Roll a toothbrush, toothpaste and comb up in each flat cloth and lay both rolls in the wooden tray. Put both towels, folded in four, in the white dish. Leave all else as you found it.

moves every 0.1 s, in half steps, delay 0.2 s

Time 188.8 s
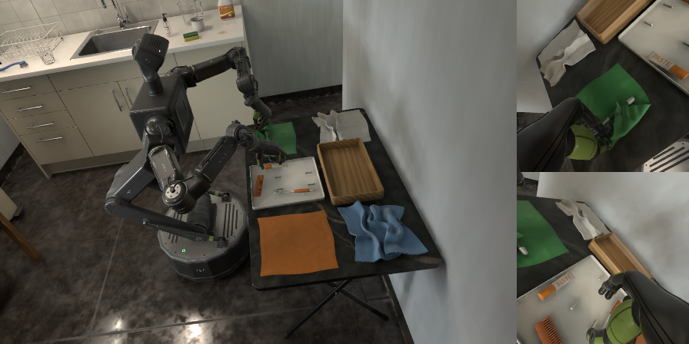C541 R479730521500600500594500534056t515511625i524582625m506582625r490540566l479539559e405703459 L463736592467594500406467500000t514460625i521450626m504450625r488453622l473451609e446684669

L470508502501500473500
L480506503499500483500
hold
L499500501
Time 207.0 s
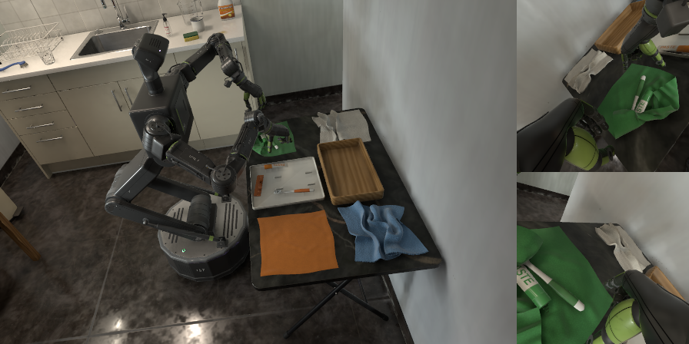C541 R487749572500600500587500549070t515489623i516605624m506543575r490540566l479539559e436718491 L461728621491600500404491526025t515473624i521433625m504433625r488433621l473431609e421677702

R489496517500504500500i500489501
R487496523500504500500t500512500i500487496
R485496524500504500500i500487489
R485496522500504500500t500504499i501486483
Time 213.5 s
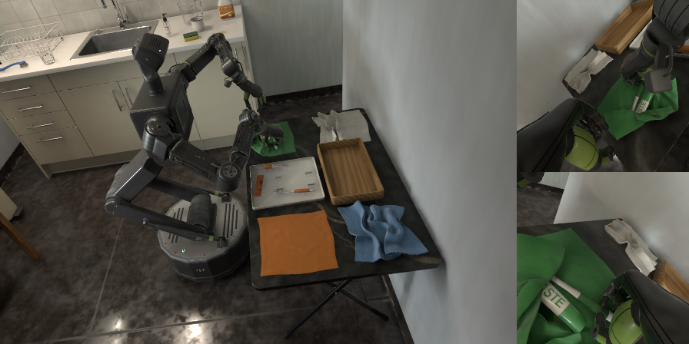C541 R481757584500600500592500538002t518532608i520554610m506544565r491541558l479540553e439724500 L461728621491600500404491526025t515473624i521433625m504433625r488433621l473431609e421677702

hold
R499496499
R500494494m500501499r500502499l500501499
R503490491
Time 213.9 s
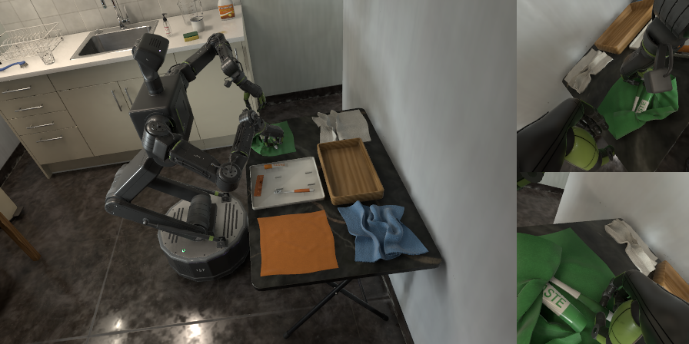C541 R481757584500600500592500538003t518532608i520554610m506545563r490541556l478541551e439724500 L461728621491600500404491526025t515473624i521433625m504433625r488433621l473431609e421677702

R502488489
R502490486
R507490481
R509490476
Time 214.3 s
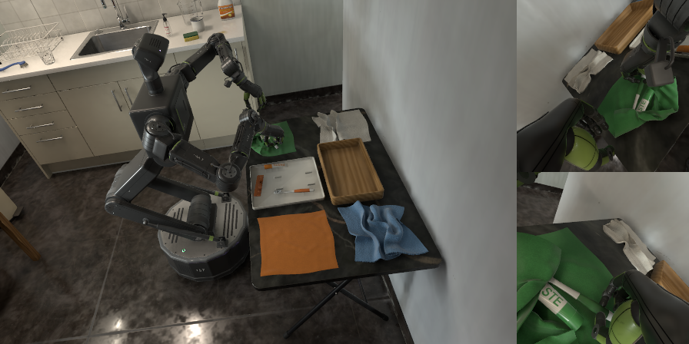C541 R482755581500600500592500538003t518532608i520554610m506545562r490543556l478542551e438723499 L461728621491600500404491526025t515473624i521433625m504433625r488433621l473431609e421677702

R509492473
R507494481
hold
hold
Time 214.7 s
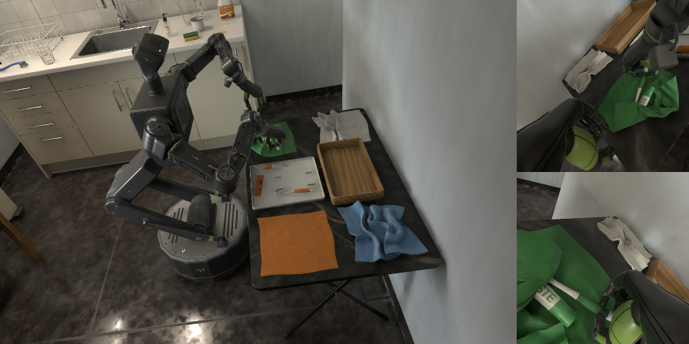C541 R484754577500600500592500538003t518532608i520554610m506545562r490543556l478542551e437722495 L461728621491600500404491526025t515473624i521433625m504433625r488433621l473431609e421677702

hold
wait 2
L517510494500514497500
L535524489500526494500
L539530490500530494500
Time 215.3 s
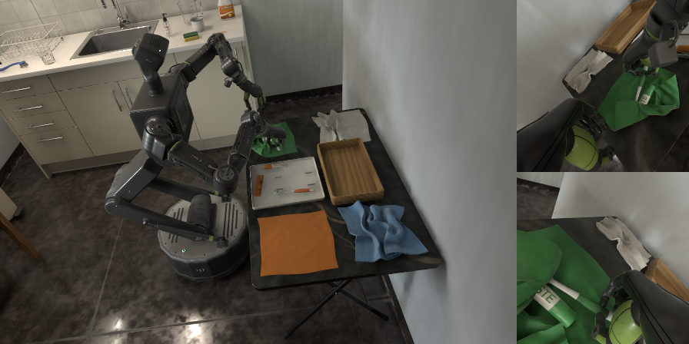C541 R484754577500600500592500538003t518532608i520554610m506545562r490543556l478542551e437722495 L463729621492600500405492530025t515473624i521433625m504433625r488433621l473431609e421678702

L537526490497530494500
L531526491497530494500
L525526491498532493500
L518526492498532493500
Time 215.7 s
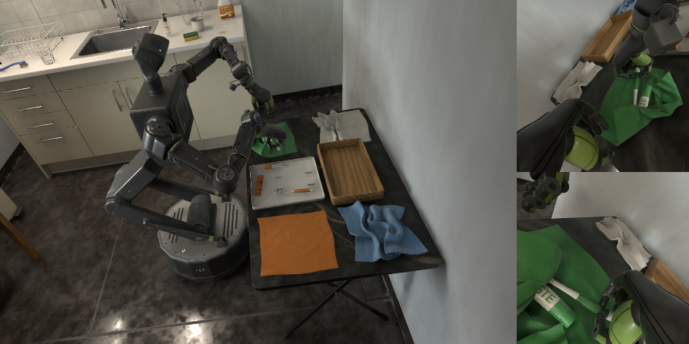C541 R484754577500600500592500538003t518532608i520554610m506545562r490543556l478542551e437722495 L471735619496600501414496551025t515473624i521433625m504433625r488433621l473431609e422683702

L513526495498528493500
L508526497498516496500
L503524497
L501522496500502500500
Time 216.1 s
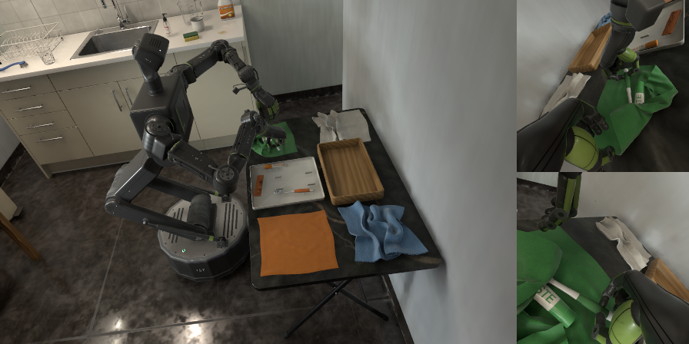C541 R484754577500600500592500538003t518532608i520554610m506545562r490543556l478542551e437722495 L475742617500600500425500566025t515473624i521433625m504433625r488433621l473431609e423687702

L501524496e506506497
L501524496e506504497
R499498499 L500522497
L500524500
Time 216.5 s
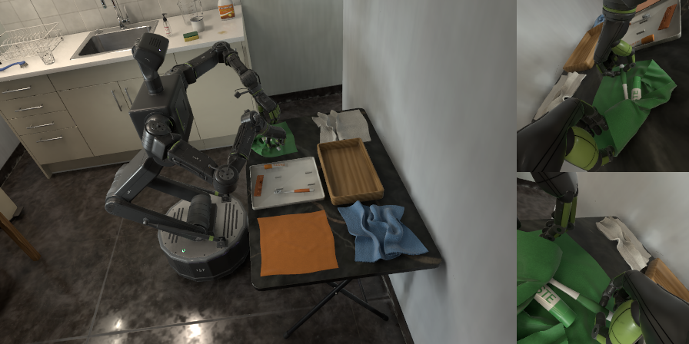C541 R484754577500600500592500538003t518532608i520554610m506545562r490543556l478542551e437721495 L476747617500600500426500567025t515473624i521433625m504433625r488433621l473431609e424688701

L500520500
L499512499
hold
hold
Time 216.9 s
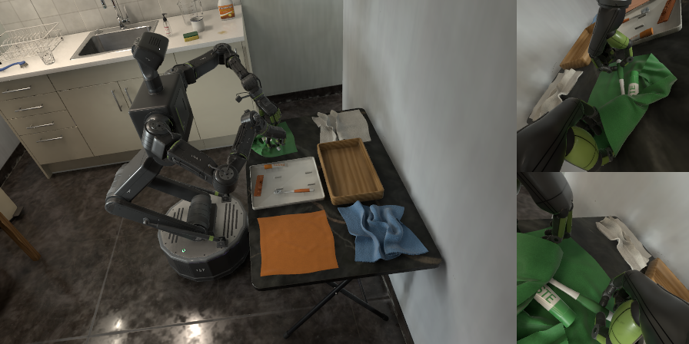C541 R484754577500600500592500538003t518532608i520554610m506545562r490543556l478542551e437721495 L476752617500600500426500567025t515473624i521433625m504433625r488433621l473431609e424691701

hold
hold
hold
L499496499
L500496497
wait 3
L497502500
L497508500
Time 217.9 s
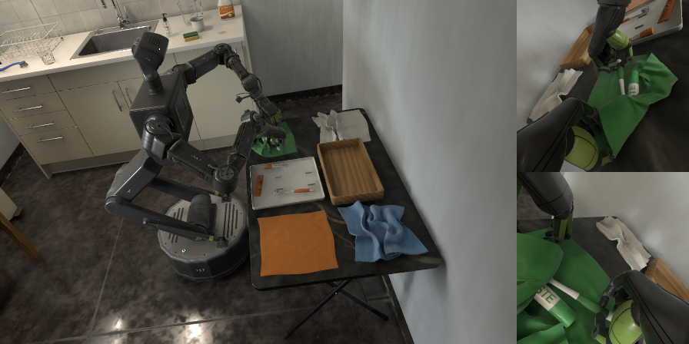C541 R484754577500600500592500538003t518532608i520554610m506545562r490543556l478542551e437721495 L476752616500600500426500567025t515473624i521433625m504433625r488433621l473431609e424691700

R500498497
R501498496
R503496491
R502496489 L499500499
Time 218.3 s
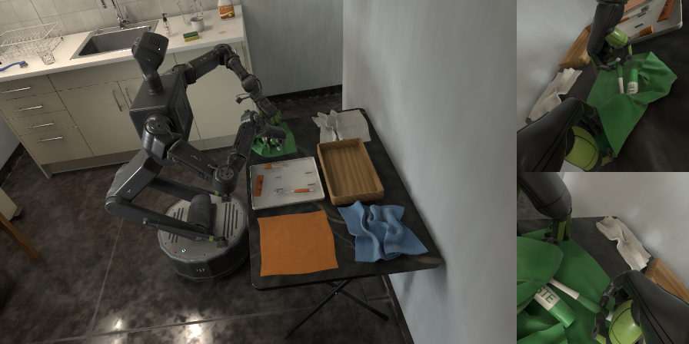C541 R485754576500600500592500538003t518532608i520554610m506545562r490543556l478542551e437721495 L476753617500600500426500567025t515473624i521433625m504433625r488433621l473431609e424691700

R505496486 Li500500501
R508498483
R509498479
R511498477 Li501499500
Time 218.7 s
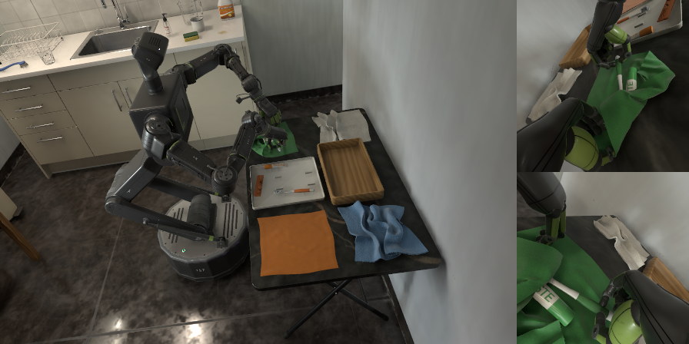C541 R486754573500600500592500538003t518532608i520554610m506545562r490543556l478542551e436721493 L476753617500600500426500567024t515473624i521434625m504433625r488433621l473431609e424691700

R513496474
R512496473 Li501498500
R507496481 Lt500501501
hold
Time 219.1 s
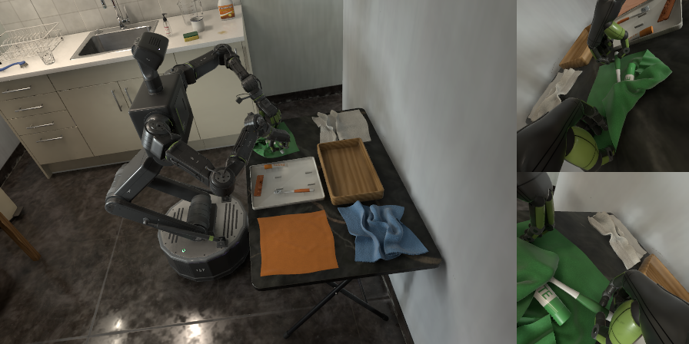C541 R489753568500600500592500538003t518532608i520554610m506545562r490543556l478542551e434720490 L476753616500600500426500567024t515473624i522434625m504433625r488433621l473431609e424691700

hold
R500498500 Li499499501
Lt500500499
hold
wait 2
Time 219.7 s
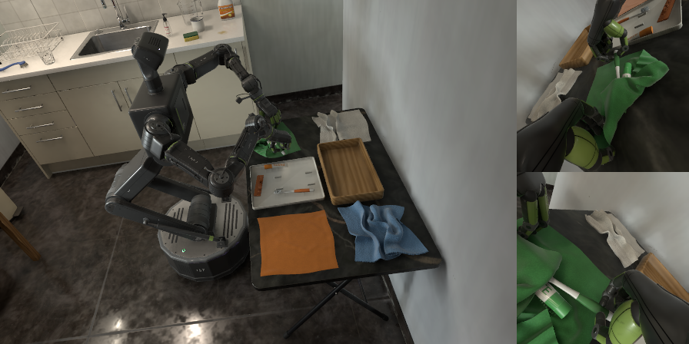C541 R489753567500600500592500538003t518532608i520554610m506545562r490543556l478542551e434719489 L476753616500600500426500567025t515473624i521434626m504433625r488433621l473431609e424691700

Li500498500
hold
hold
Li500499500
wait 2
Li500499500
hold
Lt500501501r500501500l500501500
Lt500497499i500502499r500506500l500506500
Lt501492498i500505499m500502500
hold
Lt500494499
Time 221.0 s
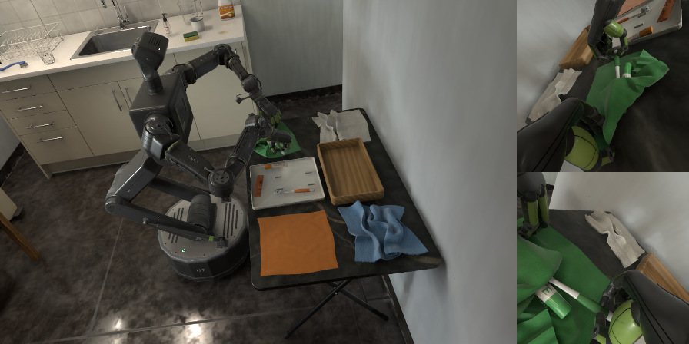C541 R489753567500600500592500538003t518532608i520554610m506545562r490543556l478542551e434719489 L476753616500600500426500567024t515472624i521434625m504433625r488436621l472434609e424691700

Lt500498500
Lt500501501r500501500l500501500
Lt500503501
Lr500502500l500502500
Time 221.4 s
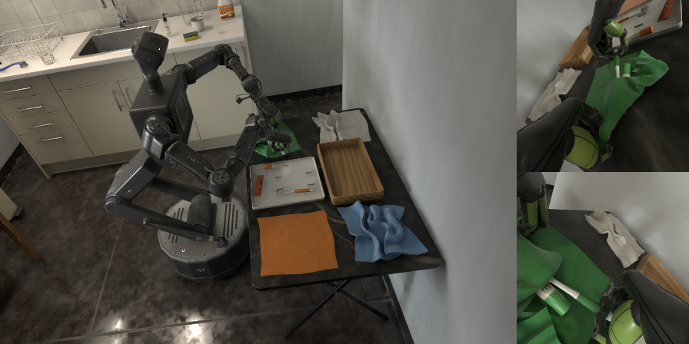C541 R489753567500600500592500538003t518532608i520554610m506545562r490543556l478542551e434719489 L476753616500600500426500567017t516468623i521437625m504435625r488440621l472438609e424691700

Li500500501
Lt500502501
Li500499501
Lm500501500r500501500l500501500
Lt500504500i500495500m500498500r500493500l500492500
Li500494500
Li500494500r500493500
Li500495501
hold
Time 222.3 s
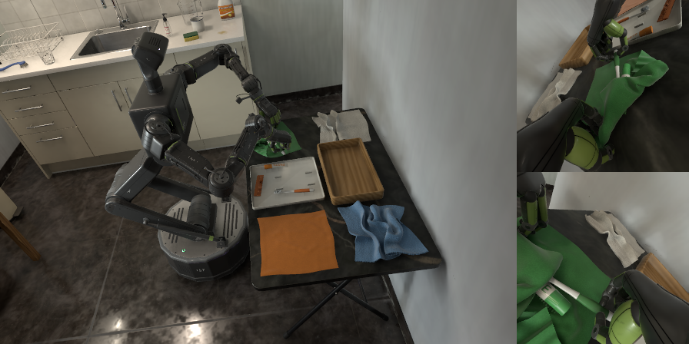C541 R489753567500600500592500538003t518532608i520554610m506545562r490543556l478542551e434719489 L476753616500600500426500567024t515473624i521434625m504434625r488435621l472432609e424691700

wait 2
L499500499
hold
R499498499500498500500 Li500499501
R513496495500488500500
R529494489500478500500
R538492489500472500500
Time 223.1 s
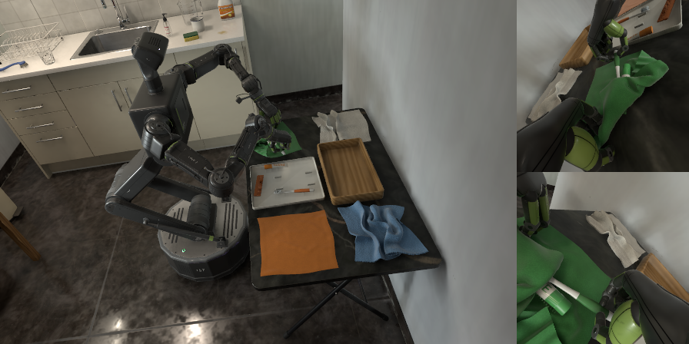C541 R490753567500600500591500542003t518532608i520554610m506545562r490543556l478542551e434719489 L476753616500600500426500567026t515473624i521432626m504433625r488433621l472431609e424691700

R538492489501470499500 Li501499500
R539492490501470499500
R538492492501470499500
R537492496501472499500 Li500501499
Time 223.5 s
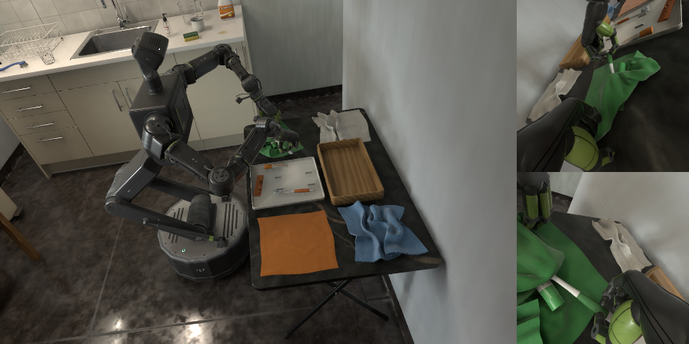C541 R499752565500600500580500561003t519531609i520554609m506545562r490543556l478542551e435716489 L476753616500600500426500567026t515473624i522431626m504433625r488433621l472431609e424691700

R538494497500472500500 Li499502499
R538494500500472500500 Li499503499
R537496499500472500500 Li499504500
R535496498500472500500 Li499505500
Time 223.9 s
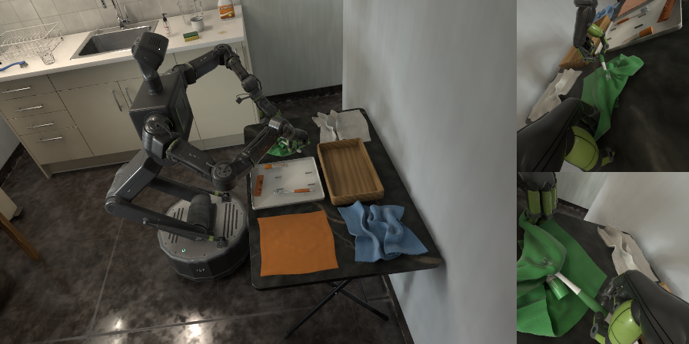C541 R508751565500600500565500576004t520531609i520554609m506545562r490543556l478542551e439714494 L476753616500600500426500567027t515473624i521430625m504433625r488433621l472431609e424691700

R535496498500474500500
R524496498501482499500 Li499507499
Rt496506495i501490495
R498498496 Li500506498
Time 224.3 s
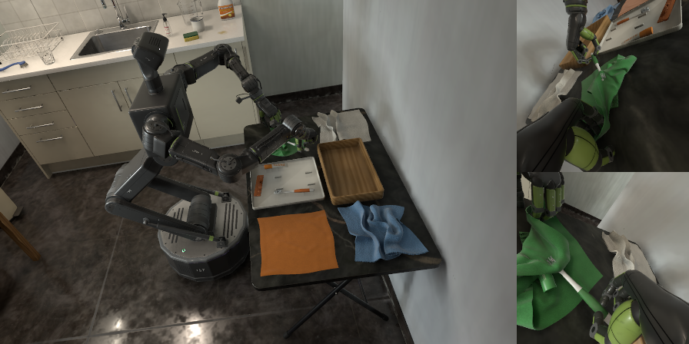C541 R515751565500600500550500586004t521531609i520554610m506545562r490543556l478542551e443712500 L476753616500600500426500567026t515473624i521431626m504433625r488433621l472431609e424691700

Li500507498
hold
R499498499
Li500501500m500500501
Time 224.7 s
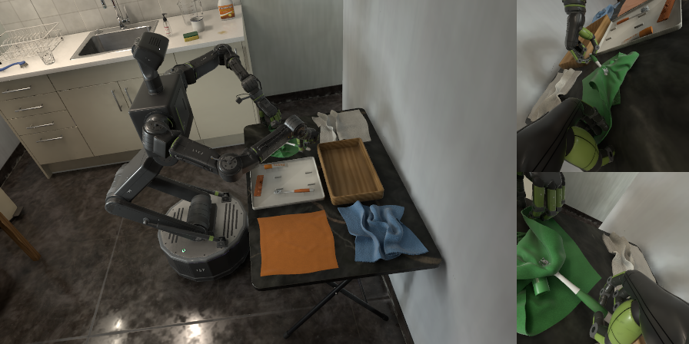C541 R515751565500600501550499587004t520531609i522554610m506545562r490543556l478542551e443712500 L476753616500600500426500567024t515473624i521436624m504433625r488433621l472431609e424691700

Li500499500
hold
Li500499500
Li500499501
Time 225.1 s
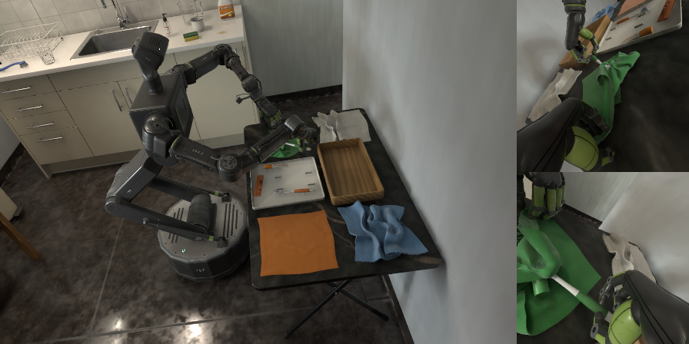C541 R515751565500600501550500587004t519531609i522554610m506545562r490543556l478542551e443712500 L476753616500600500426500567024t515473624i521436624m504433625r488433621l472431609e424691700

Li500498501
Lm501500500
Li500498500
R499498499500498500500
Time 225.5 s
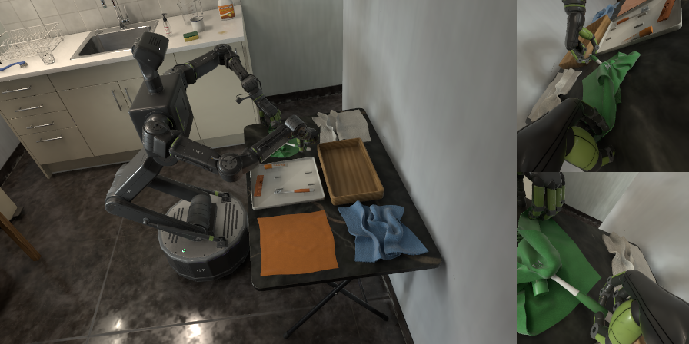C541 R515751565500600501550500587003t519531609i522554610m506545562r490543556l478542551e443712500 L476753616500600500426500567024t515473624i521435625m504433625r488433621l472431609e424691700

Li500498500
hold
hold
Lm499500500
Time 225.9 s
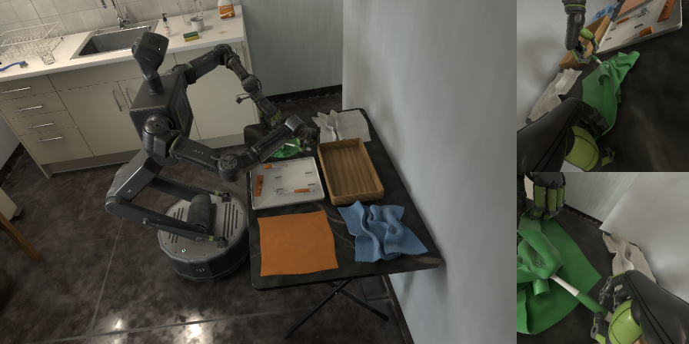C541 R515751565500600500550500587003t519531609i522554610m506545562r490543556l478542551e443712500 L476753616500600500426500567025t515473624i521433625m505433625r488433621l472431609e424691700

hold
Li501499501
hold
hold
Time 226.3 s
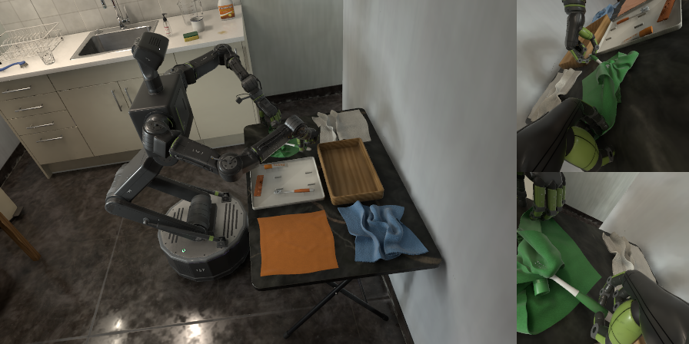C541 R515751565500600500550500587003t519531609i522554610m506545562r490543556l478542551e443712500 L476753616500600500426500567025t515473624i521433625m504433625r488433621l472431609e424691700

Lm500501500
Li500499500
hold
hold
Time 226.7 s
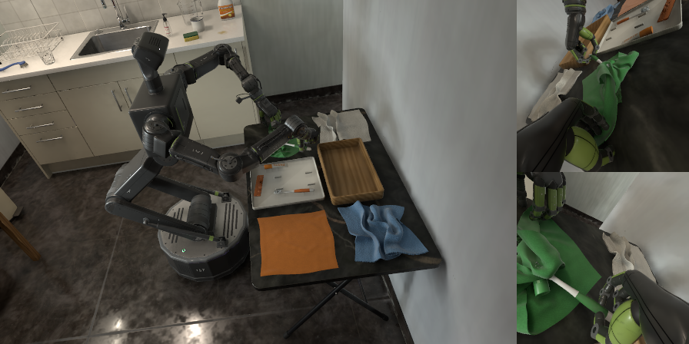C541 R515751565500600500550500587003t519531609i522554610m506545562r490543556l478542551e443712500 L476753616500600500426500567025t515473624i522433626m504434625r488433621l472431609e424691700

hold
hold
hold
Li499499500
hold
hold
hold
Li500501500
hold
Rt499506495
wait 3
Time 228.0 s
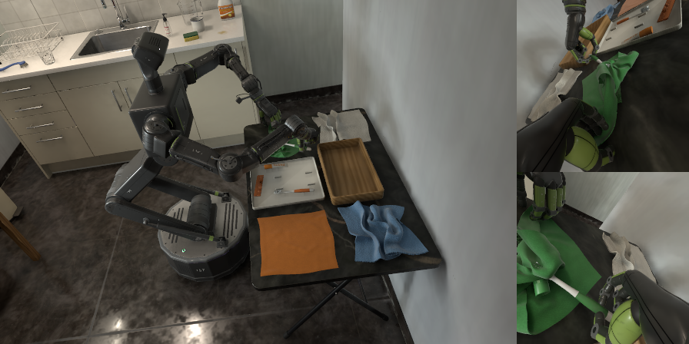C541 R515751565500600500550500587003t519531609i522554610m506545562r490543556l478542551e443712500 L476753616500600500426500567025t515473624i521433625m504434625r488433621l472431609e424691700

hold
hold
Li500501500
hold
hold
hold
Li500502500
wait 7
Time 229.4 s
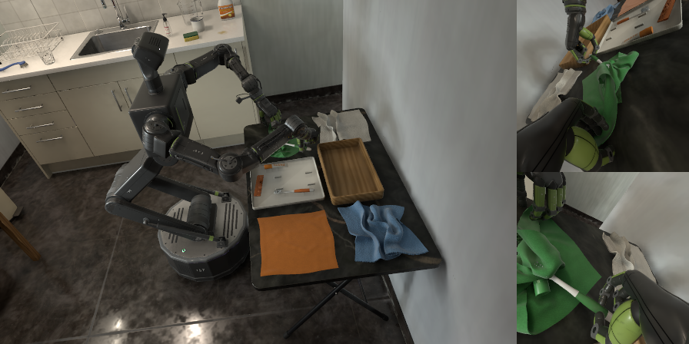C541 R515751565500600500550500587003t519531609i522554610m506545562r490543556l478542551e443712500 L476753616500600500426500567025t515473624i521433626m504434625r488433621l472431609e424691700

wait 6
Li501501499
hold
hold
Rt500506495 Li500501500m500499500
Li499501500
hold
Li499501500
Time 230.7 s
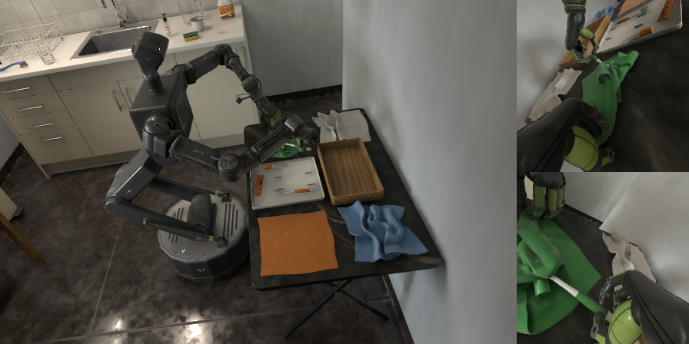C541 R515751565500600500550500587003t520531609i522554610m506545562r490543556l478542551e443712500 L476753616500600500426500567025t515473624i522433625m504433625r488433621l472431609e424691700

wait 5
Li500501501m501500501
hold
hold
hold
hold
Li500500499
Lm499499499
Li500499499
hold
hold
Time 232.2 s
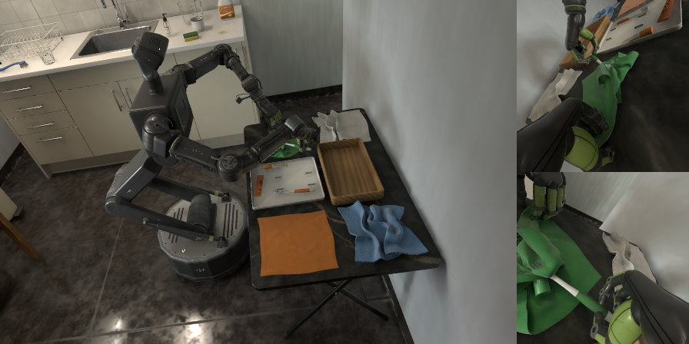C541 R515751565500600500550500587004t520531609i522554610m506545562r490543556l478542551e443712501 L476753616500600500426500567025t515473624i521433625m504433625r488433621l472431609e424691700

hold
Lm500501500
Li500500501
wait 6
Li499500500
hold
hold
hold
hold
Li500499500
hold
Li501499500
hold
hold
hold
hold
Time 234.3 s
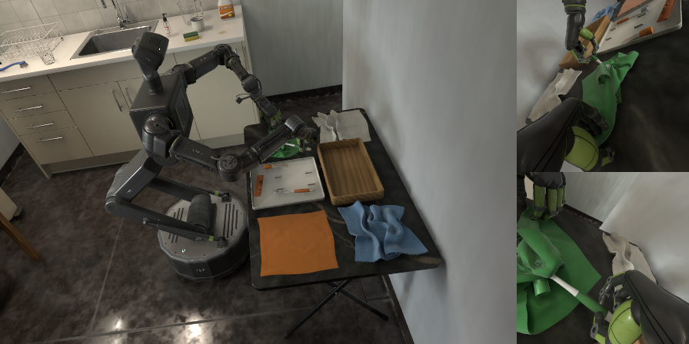C541 R515751565500600500550500587004t520531609i522554610m506545562r490543556l478542551e443712501 L476753616500600500426500567025t515473624i521433625m504434625r488433621l472431609e424691700

hold
hold
hold
Li500501500
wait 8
Li499500500
hold
hold
hold
hold
hold
hold
Li501500500
hold
hold
Li500501500
hold
hold
hold
hold
hold
hold
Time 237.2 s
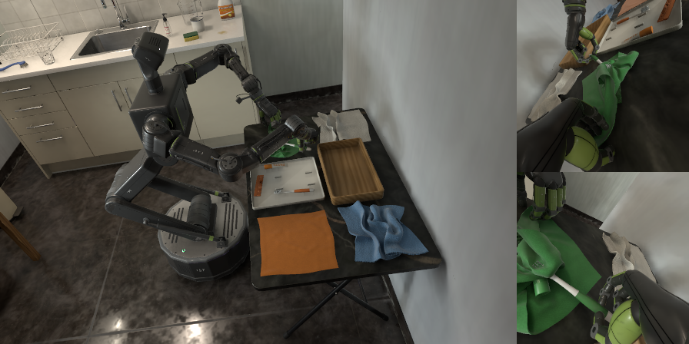C541 R515751565500600500550500587004t520531609i522554610m506545562r490543556l478542551e443712500 L476753616500600500426500567025t515473624i521433625m504434625r488433621l472431609e424691700

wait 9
Rt501506495i499489494
hold
hold
Rt500507495i502491495
hold
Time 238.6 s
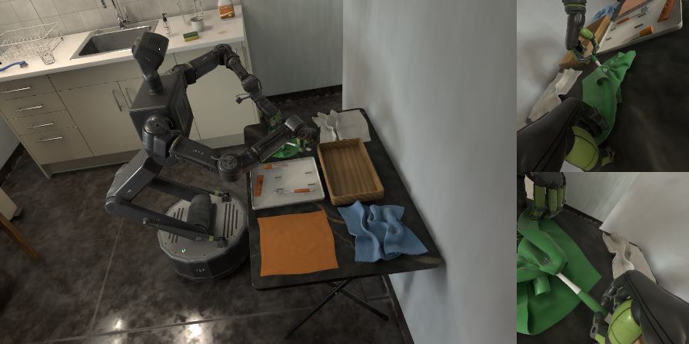C541 R515751565500600500549500587004t521531609i519554610m506545562r490543556l478542551e443712500 L476753616500600500426500567025t515473624i521433625m504434625r488433621l472431609e424691700

hold
hold
Li499501500
Rt498507495
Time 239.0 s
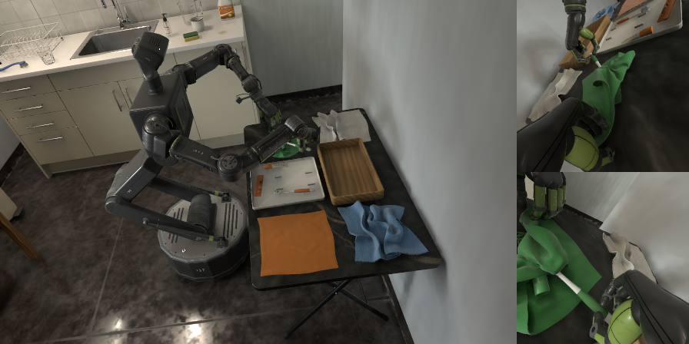C541 R515751565500600500549500587004t521531609i519554610m506545562r490543556l478542551e443712500 L476753616500600500426500567025t515473624i521433625m504434625r488433621l472431609e424691700

hold
hold
hold
Li501500500
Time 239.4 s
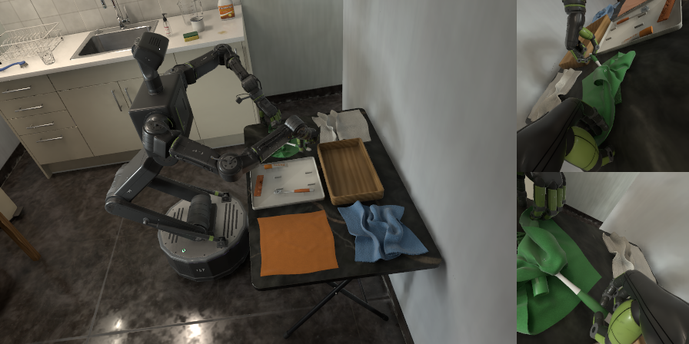C541 R515751565500600501549500587004t520531609i519554610m506545562r490543556l478542551e443712500 L476753616500600500426500567025t515473624i520434625m504434625r488433621l472431609e424691700

hold
Li501499500
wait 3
L500466497500492500500t500507500i500492500m500493500r500493500l500493500
L504432493500484500500t500515501i500481500m500485501r500485500l501487500
L512426481500478500500t500514500i500484500m500485500r500485500
